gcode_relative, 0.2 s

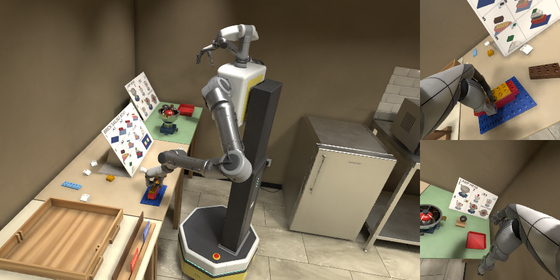R 501 -459 472, 0 0 -100, 100 0 0, 104, tips 9 -10 133, 25 112 135, 7 113 135, -11 113 131. L 222 443 52, 1 -1 -100, -91 -40 0, 0, tips 19 -43 117, 21 -54 118, 7 -47 76, -11 -44 68. Base. Camera -467 1309 951, 38 -79 -48, -87 -48 11

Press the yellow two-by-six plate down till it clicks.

T1 G91 G1 X1.0 Y0.5 Z-0.3
T2 G91 G1 X0.3 Y1.0 Z14.3
T2 M100 (thumb) -0.9 0.5 -0.3
T2 M100 (middle) 0.1 0.1 -2.7
T2 M100 (ring) 0.0 0.0 -1.4
